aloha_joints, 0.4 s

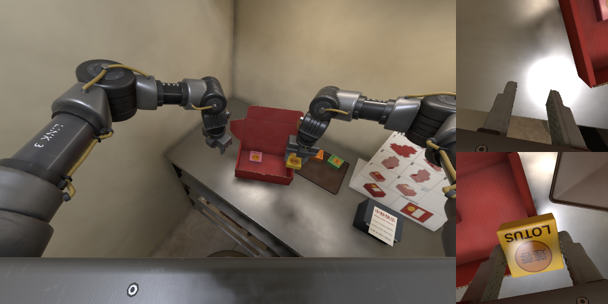R joints 80 36 -100 91 -74 -9 160, 525 -278 975, 0 0 -100, -25 -97 0, 57. L joints 87 3 -109 78 -68 -7 123, 564 38 1001, 13 -2 -99, -67 -74 -7, 34. Torso joints 908. Base. Head 0 54. Camera 123 0 1593, 58 0 -81, 0 -100 0
[1.512, 0.055, -1.897, 1.361, -1.181, -0.114, 2.145, 0.31, 1.392, 0.620, -1.754, 1.590, -1.285, -0.150, 2.786, 0.52, 0.908, 0.000, 0.000, 0.000, -0.001, 0.950]

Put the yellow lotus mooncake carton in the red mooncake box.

[1.513, 0.055, -1.896, 1.363, -1.182, -0.114, 2.146, 0.31, 1.380, 0.378, -1.736, 1.470, -1.319, -0.152, 2.866, 0.46, 0.907, 0.000, 0.000, 0.000, 0.002, 0.949]
